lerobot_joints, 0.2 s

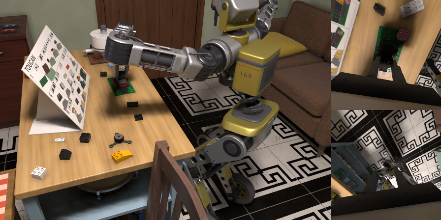R joints 121 77 -81 128 -58 115 -72, 270 -300 1026, 0 0 -100, -76 -65 0, 42. L joints 120 55 -118 112 -84 76 24, 443 248 895, 17 2 -98, -49 -87 -11, 31. Torso joints 301. Base. Camera -429 1032 1509, 51 -64 -57, -78 -63 2
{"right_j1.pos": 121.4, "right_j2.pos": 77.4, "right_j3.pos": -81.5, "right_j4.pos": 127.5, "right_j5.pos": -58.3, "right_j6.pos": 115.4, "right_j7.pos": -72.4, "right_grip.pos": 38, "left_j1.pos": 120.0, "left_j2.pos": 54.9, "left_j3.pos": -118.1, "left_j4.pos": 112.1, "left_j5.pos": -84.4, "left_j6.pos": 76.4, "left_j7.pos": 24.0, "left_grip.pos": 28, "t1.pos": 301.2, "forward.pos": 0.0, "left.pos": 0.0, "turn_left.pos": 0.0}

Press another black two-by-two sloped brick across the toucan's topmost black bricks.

{"right_j1.pos": 121.4, "right_j2.pos": 77.4, "right_j3.pos": -81.5, "right_j4.pos": 127.5, "right_j5.pos": -58.3, "right_j6.pos": 115.4, "right_j7.pos": -72.4, "right_grip.pos": 38, "left_j1.pos": 119.7, "left_j2.pos": 54.9, "left_j3.pos": -118.1, "left_j4.pos": 111.6, "left_j5.pos": -84.5, "left_j6.pos": 76.4, "left_j7.pos": 23.5, "left_grip.pos": 17, "t1.pos": 301.2, "forward.pos": 0.0, "left.pos": 0.0, "turn_left.pos": 0.0}
